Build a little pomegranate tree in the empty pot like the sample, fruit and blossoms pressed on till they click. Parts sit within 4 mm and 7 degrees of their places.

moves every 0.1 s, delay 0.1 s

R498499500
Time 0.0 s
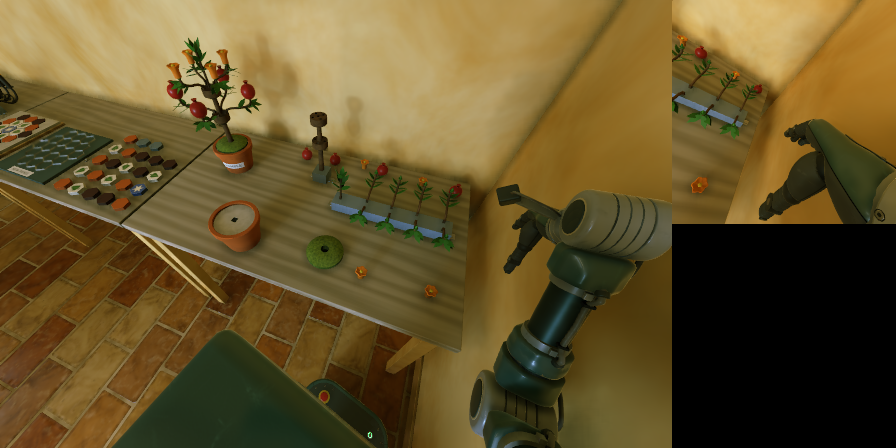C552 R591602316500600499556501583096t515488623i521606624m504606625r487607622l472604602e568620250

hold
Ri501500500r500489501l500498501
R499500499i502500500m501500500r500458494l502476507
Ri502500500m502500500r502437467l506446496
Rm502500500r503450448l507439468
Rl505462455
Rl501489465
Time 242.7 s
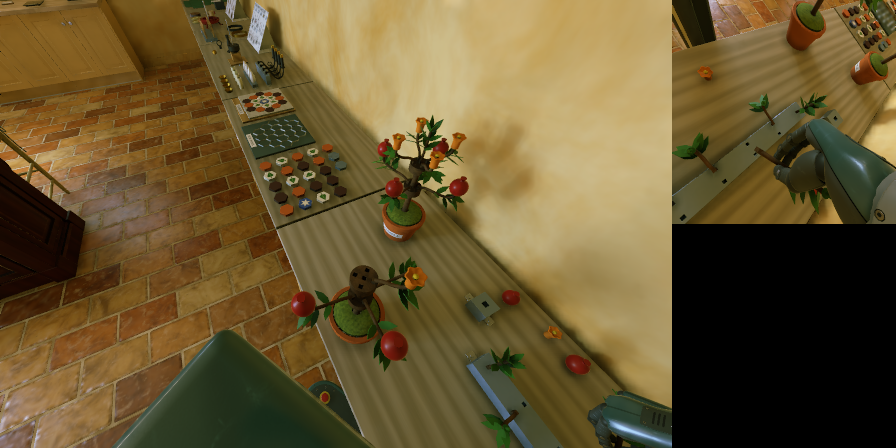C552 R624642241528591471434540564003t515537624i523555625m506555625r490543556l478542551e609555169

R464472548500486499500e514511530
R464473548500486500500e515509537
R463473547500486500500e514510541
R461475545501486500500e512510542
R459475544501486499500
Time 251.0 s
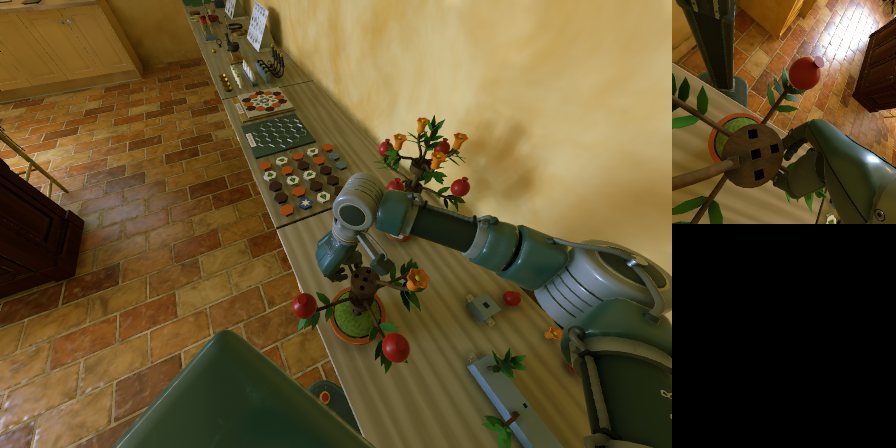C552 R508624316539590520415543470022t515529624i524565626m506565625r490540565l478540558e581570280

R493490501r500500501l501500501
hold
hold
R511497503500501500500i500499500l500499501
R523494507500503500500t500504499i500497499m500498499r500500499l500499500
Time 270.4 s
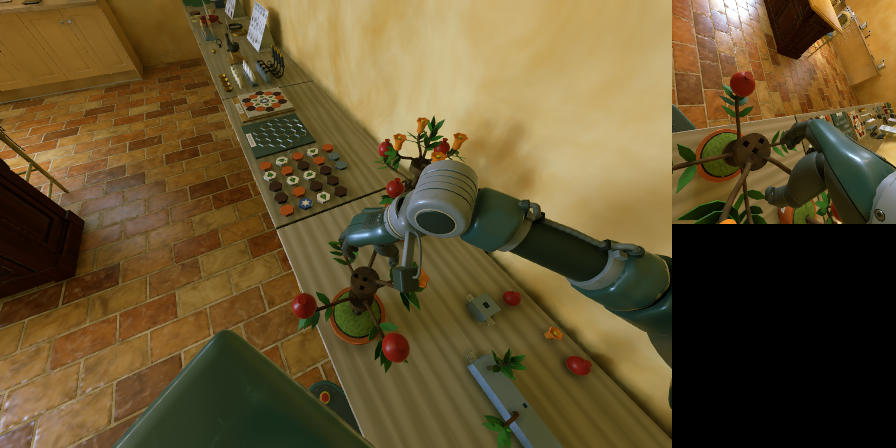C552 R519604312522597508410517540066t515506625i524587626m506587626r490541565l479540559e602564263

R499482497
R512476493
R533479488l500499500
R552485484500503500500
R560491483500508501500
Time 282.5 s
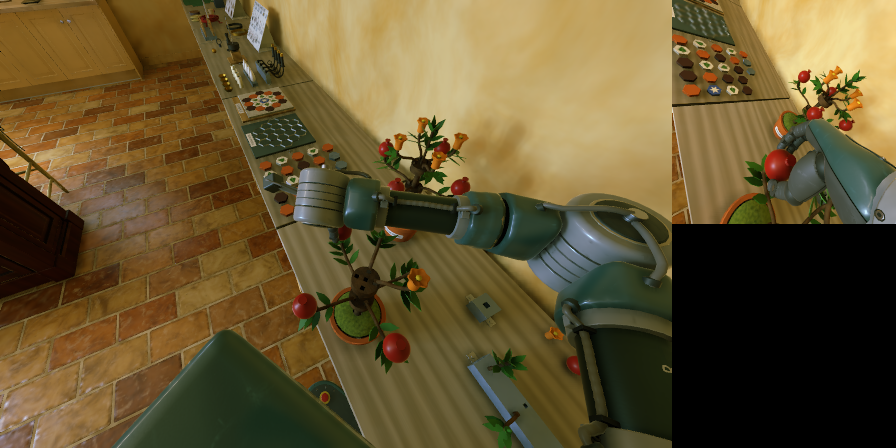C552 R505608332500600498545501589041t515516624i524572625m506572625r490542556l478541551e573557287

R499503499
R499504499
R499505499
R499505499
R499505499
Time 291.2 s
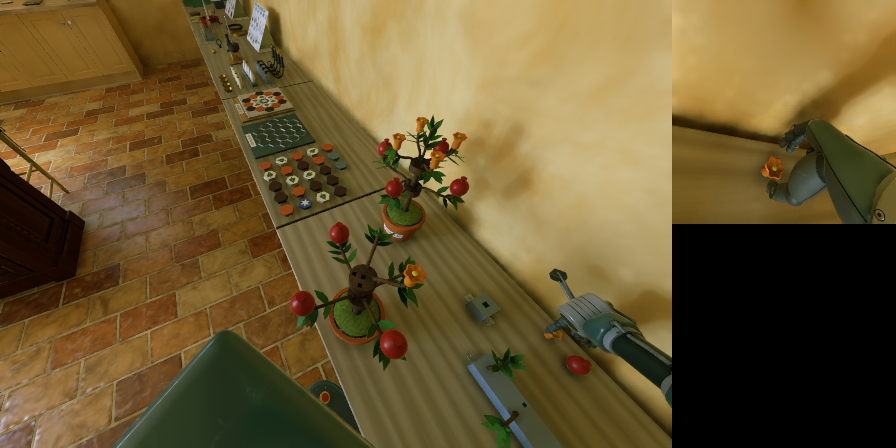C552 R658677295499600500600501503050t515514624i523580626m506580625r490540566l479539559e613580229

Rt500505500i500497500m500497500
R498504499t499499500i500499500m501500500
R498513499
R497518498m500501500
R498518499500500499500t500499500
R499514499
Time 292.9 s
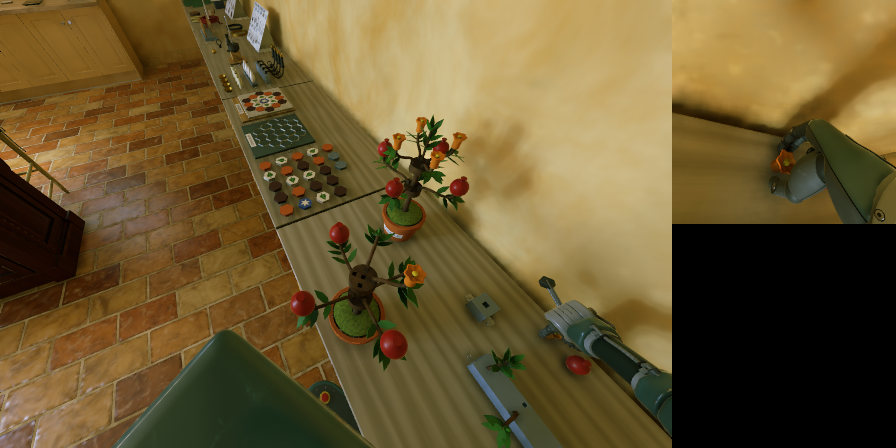C552 R658687295500600500600500503036t515521624i523571626m506572625r490540566l479539559e610586232

Rt500504500i500494500m500495500
Rt500504500i500494500m500495500
Rt500504500i500494500m500495500
Rt500505500i500494500m500495500
Rt500505500i500494500m500495500
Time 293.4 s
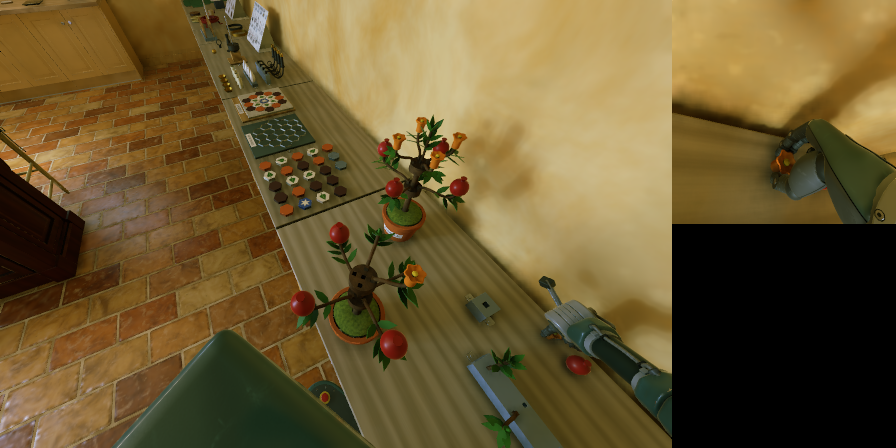C552 R658687295500600500600500503023t515526624i523563626m506565625r490540566l479539559e610586232

Rt500505500i500494500m500495500
Rt500499500i500498500m500495500
Ri500499499m500494500
Rt500505499i499495498m500499499
Rt501511497i499494498m500499498r500500499l500500499
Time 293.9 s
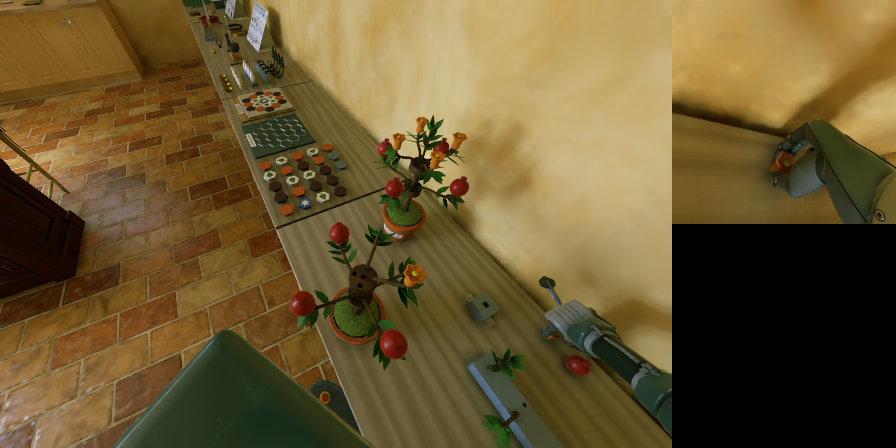C552 R658687295500600500600500503016t515527625i524558626m506557626r490540566l479539559e610586232

Rt501513497m500499498r500500497l500500497
R498498500t501510498i499494499m500497499
R498496500i499493498r500500497l501500497
R498488500m500496498r500500497l501501498
R499483499t502510498l501501498
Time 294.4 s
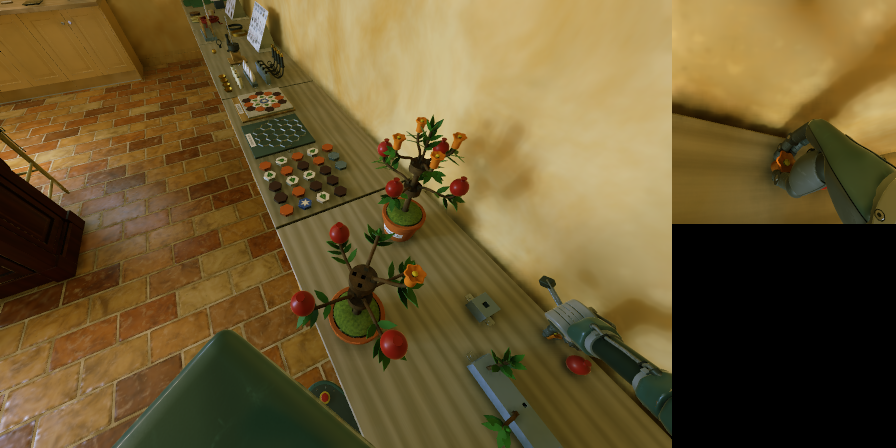C552 R657686295500600500600500503013t514530624i524556626m506558625r490540562l479539556e610586232

R499486499r500500497l500500498
Rl500500498
Rt502510497r500501497l500500498
R498499500l500501498
Rt502510497
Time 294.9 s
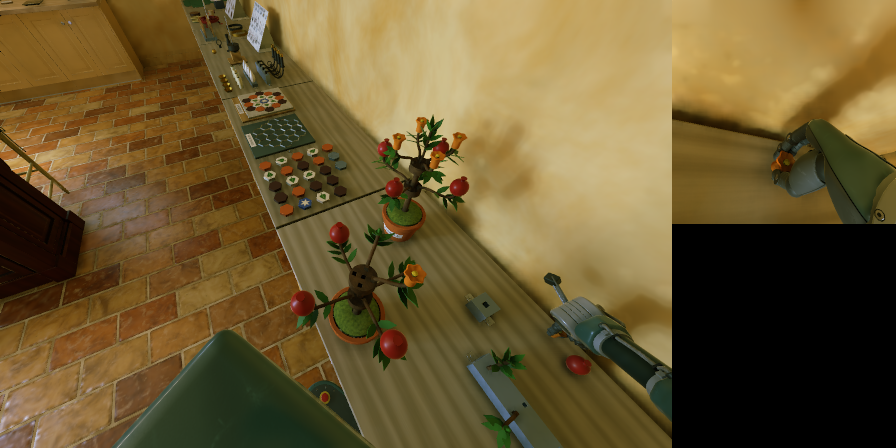C552 R658682295500600500600500503011t515531624i524556626m507558625r490541558l479540553e612583230

R495493500i498493498r500501499l500501499
R491484501l500501499e505489497
R479474503500499500500t502511498r499501499
R465468506500498500500t502511497r499501499
R453464509500496500500t502512497m499496499
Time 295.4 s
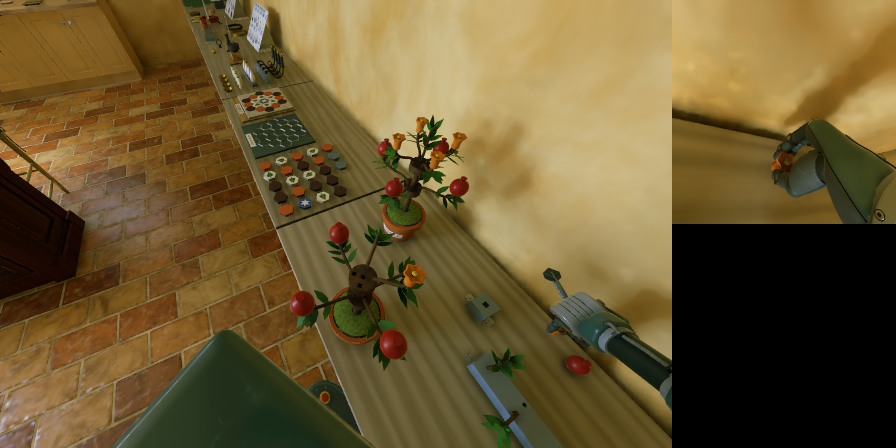C552 R652675296500600500600500504011t515531624i524556626m507558625r490542557l478542551e614579228

R448462510500494500500r500501499
R447461510500492500500e506481495
R447462510500492501500
R447462510500492501500
R447462510500492501500
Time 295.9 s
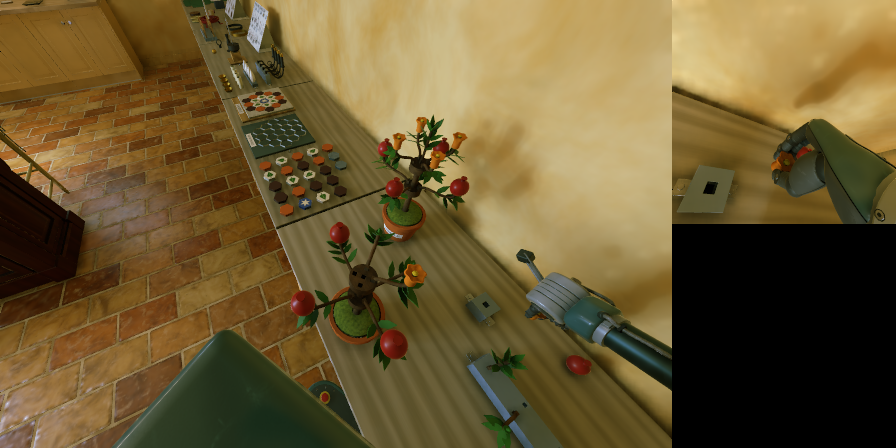C552 R627656301500600501599500515011t515531624i524556626m506558625r490543556l478542551e617570224

R447461510500491500500
R447462510500491500500e500486513
R447462510500492500500
R448462511501492501500
R447462510500492501500
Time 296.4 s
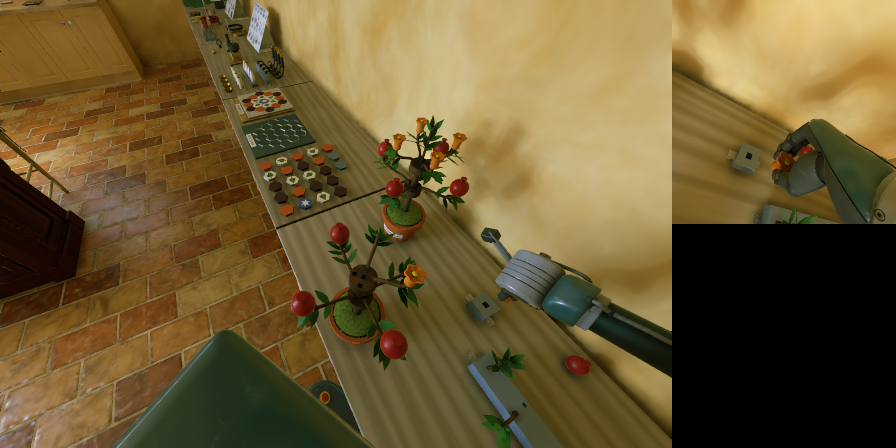C552 R601637306500600501596499529011t515531624i524556626m506558625r490543556l478542551e618565229

R448462510500492500500i498492497m500497499e494488527
R448462510500492500500e492487530
R447462510500492500500e490487532
R447462510500492501500e487485534
R447462510500492500500e484482537
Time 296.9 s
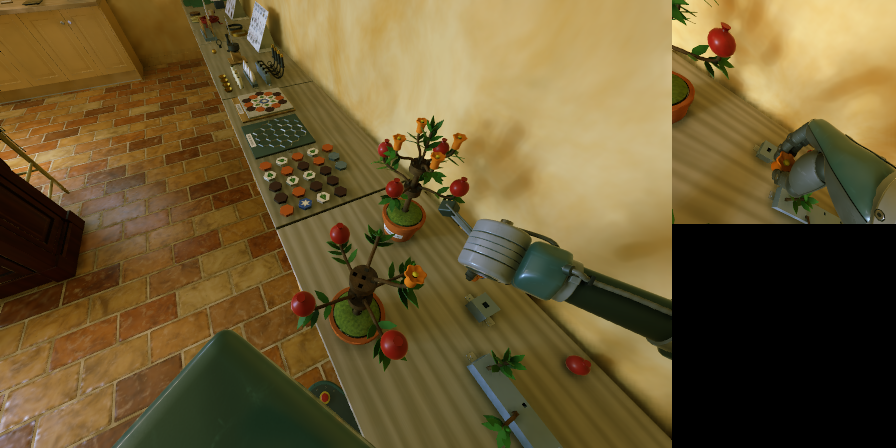C552 R575618311500600502591499543011t515531624i523556626m506558625r490543556l478542551e614559242

R448462510501492500500
R448462510500492500500
R448462510500492501500e472436534
R447462510500492501500e465423532
R448461509501493500500e462434526
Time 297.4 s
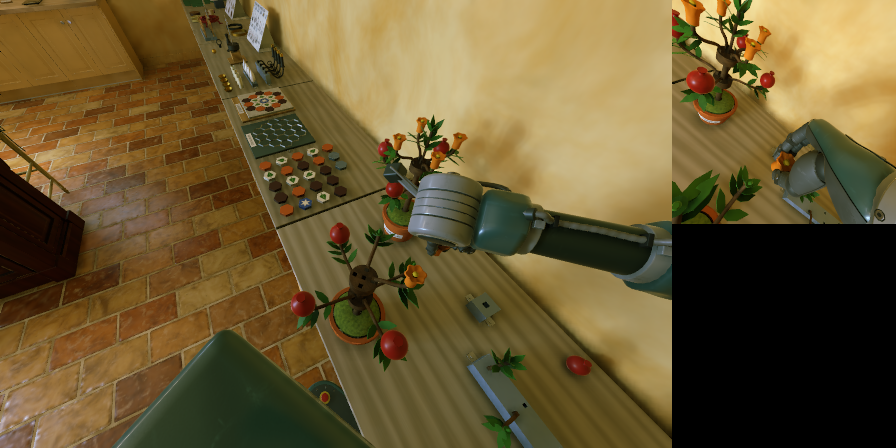C552 R550599316499600503584499555011t515531624i523556626m506558625r490543556l478542551e603545262

R448464509500493501500e464466524
R453468509500495500500e465470520
R459478508e465472517
R469492506500499500500e472481513
R482507503
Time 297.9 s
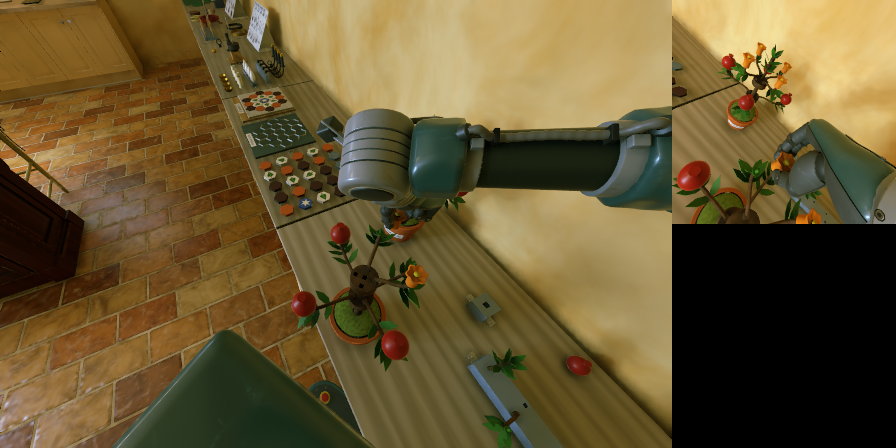C552 R527584320499600503579499562011t515531624i523556626m506558625r490543556l478542551e585522273

R493513500
hold
R500502499
hold
hold
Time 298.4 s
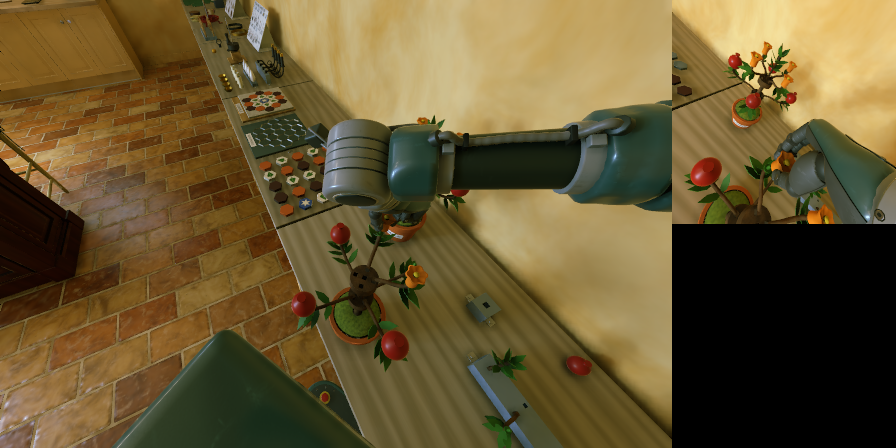C552 R524587321498600503579500562012t515530624i524557626m506558625r490543556l478542551e580521276

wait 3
R499500499
hold
hold
R497503502498500499500
R496505505496500498500
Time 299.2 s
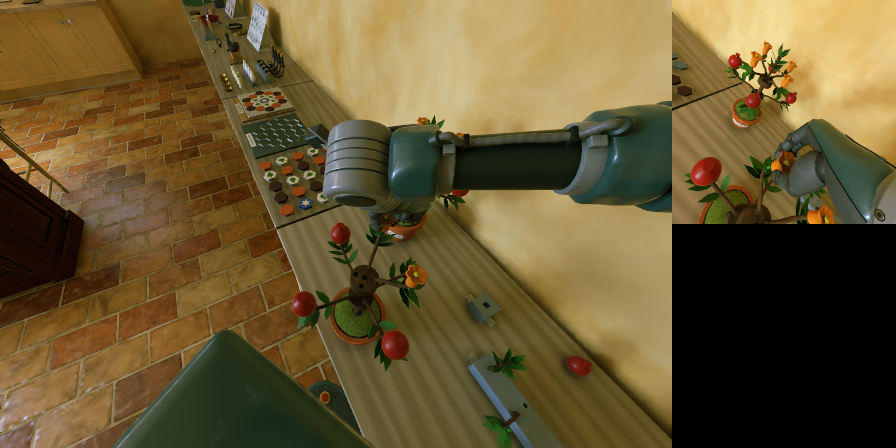C552 R524587321498600503579500562013t515530624i524557626m506558626r490543556l478542551e581521276

R496506504
R497505502
R499505499
R499505498
R499505498
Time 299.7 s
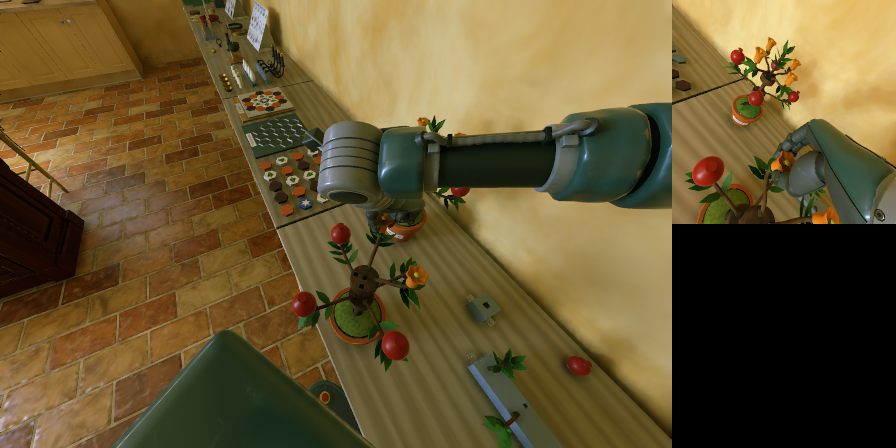C552 R524590322500600499579500562013t515530624i524557626m506558626r490543556l478542551e579523278

R498504499
R498503500
hold
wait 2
R499502499
R499505499
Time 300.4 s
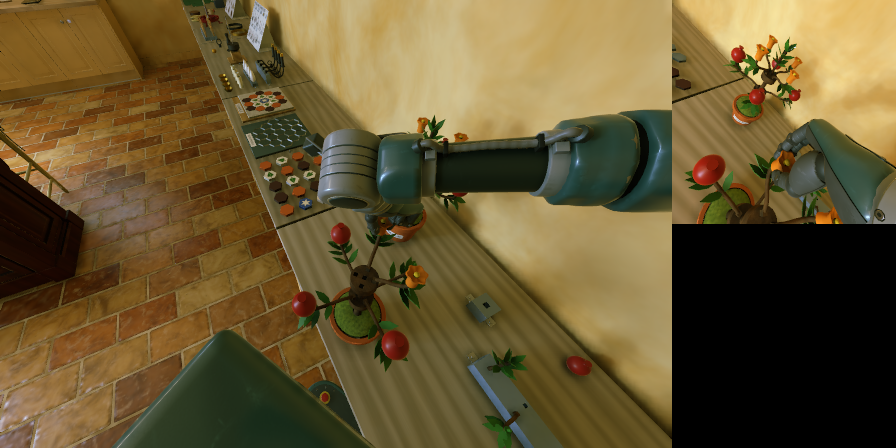C552 R523592322500600499578500562013t515530624i524557626m506558626r490543556l478542551e579524279

R499507499
R499507499t502512497i498490496
R499507499
R498506498
hold
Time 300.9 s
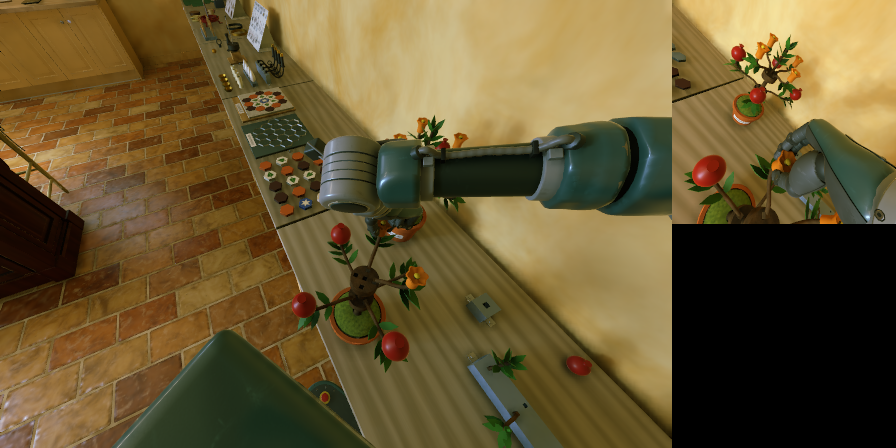C552 R524594322500600500579500562012t515530624i524556625m506558625r490543556l478542551e579525279

hold
R498501498
R499498498
hold
R499499499
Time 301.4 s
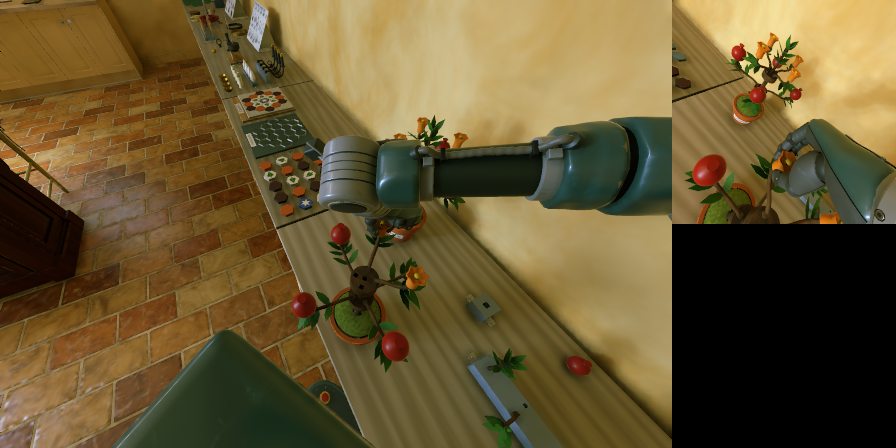C552 R524594322500600500578500562012t515530624i524556625m506558625r490543556l478542551e579525279

Rt501509498i499493498m500498499
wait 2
Rt500505499i499496499m500499500
Rt500501500i499500500m500499500
Rt500499500i500501500m500501500
Rt500499500i500502500m500502500
Rt500498500i500502500m500503500
Rt500497500i500503500m500503500
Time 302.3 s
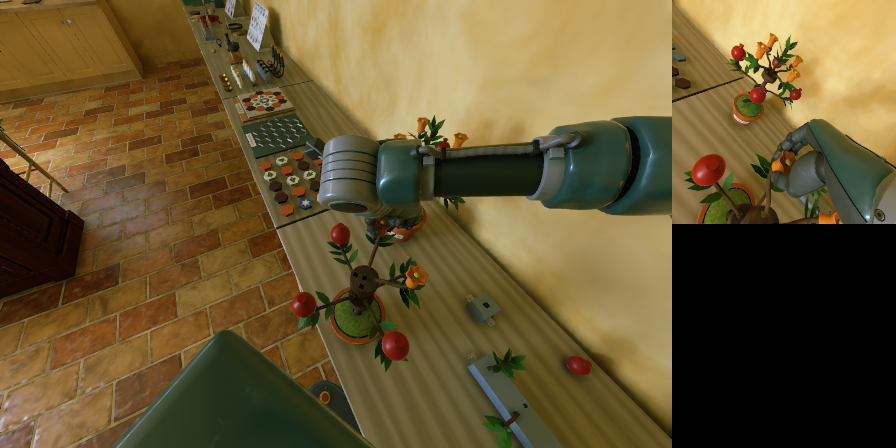C552 R524594322500600500578500562015t515528625i524557626m506560625r490543556l478542551e579525279

Rt500493500i500512500m500509500r500499504l500499503
Rt500488500i500516500m500514500
Rt500485500i500519500m500517500r500498507l501498506
Rt500483500i500518500m500518500
Ri500513500r500501503l500500503
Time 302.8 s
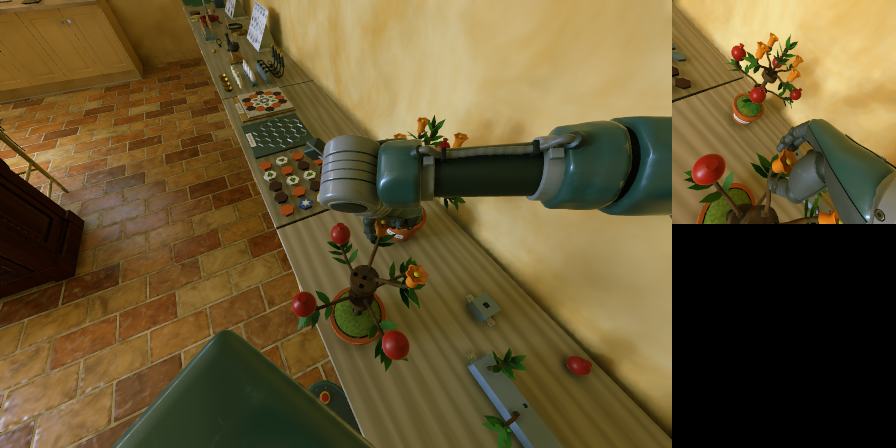C552 R524594322500600499578500562038t515519625i524571626m506572625r490542559l478541554e579525279

Rt500495500r500500502l500500502
Rr500500502l500500502
Rr500499502
R500494499
R502482497
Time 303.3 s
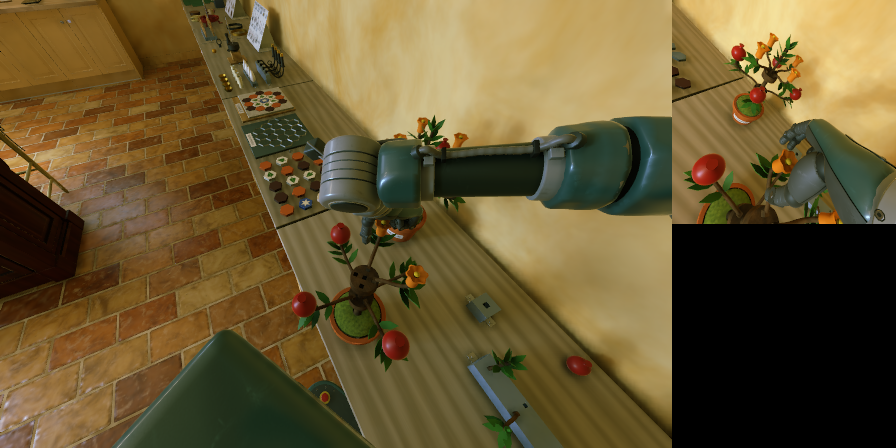C552 R524594322500600499579500562066t514506625i524587626m506587625r490541565l478539559e579525279

R513479490e515486484
R531486480e531490473
R548501474e544500464
R558514474e549509458
R560523478e547515455
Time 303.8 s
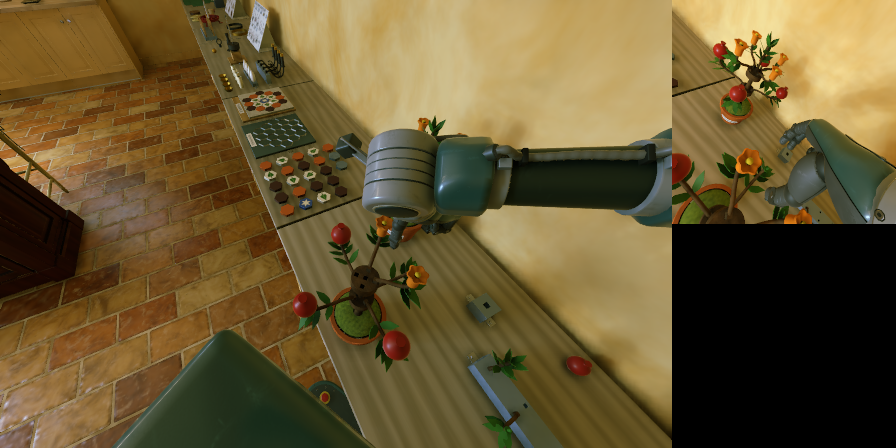C552 R538589315500600500579500562066t514506625i524587626m506587625r490540566l478539559e590521269

R558526481e543519453
R556527482e538520451
R555528483e535521448
R556529483500501500500e530522446
R556530483e525522445
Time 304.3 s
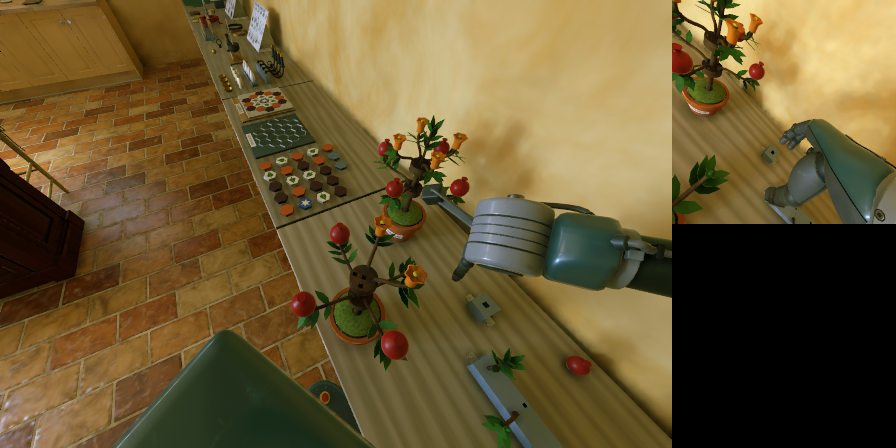C552 R568602306500600500578501562066t514506625i524587626m506587625r490540566l478539559e610530245

R556531483e520522445
R555531484e515521447
R554533483e510520451
R553533483e506519455
R553534482501501499500e503518459
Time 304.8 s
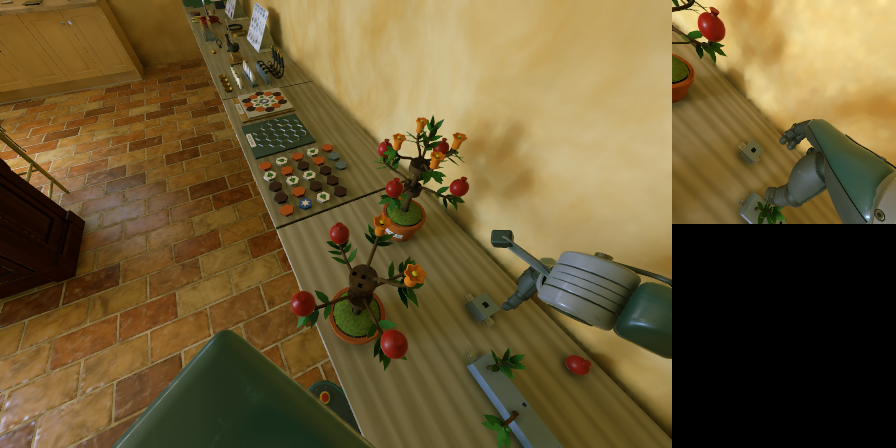C552 R593617298499600499579501561066t514506625i524587626m506587625r490540566l478539559e619541219

R552535482e501523461
R551536481e500523463
R551537480
R551537480
R550538481
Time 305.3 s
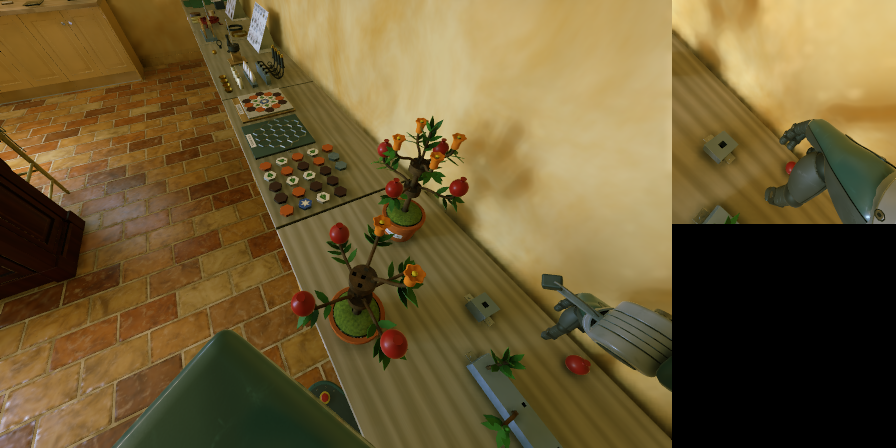C552 R621636289500600500579500561066t514506625i524587626m506587625r490540566l478539559e620551201

R550538481
R550538480
R549537480501501500500
R548537481
R543535483
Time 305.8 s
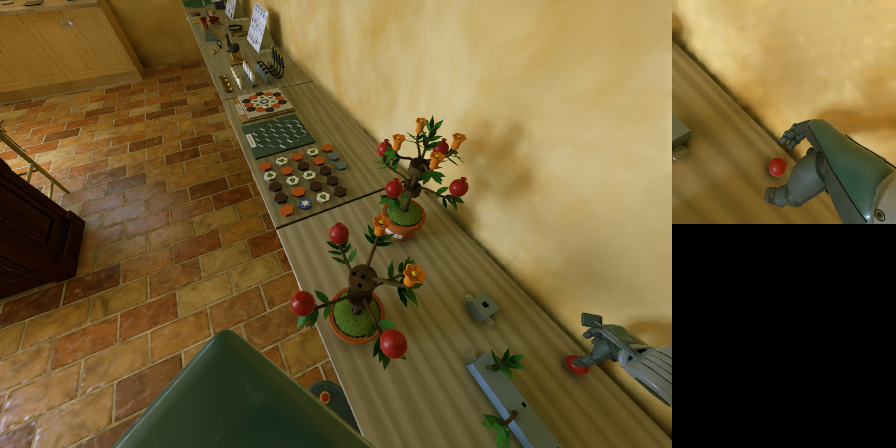C552 R647655279499600500580501561066t514506625i524587626m506587625r490540566l478539559e619558198

R535533486
R523529491
R511525495
R502516498
R499507500
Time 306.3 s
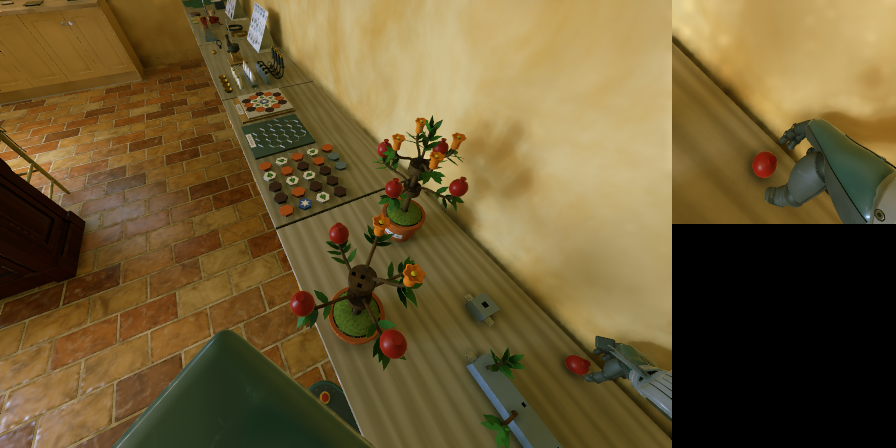C552 R663673273499600500580501560066t514506625i524587626m506587625r490540566l478539559e619565204

hold
R499499500
hold
R498501500
R500509504
R501518508
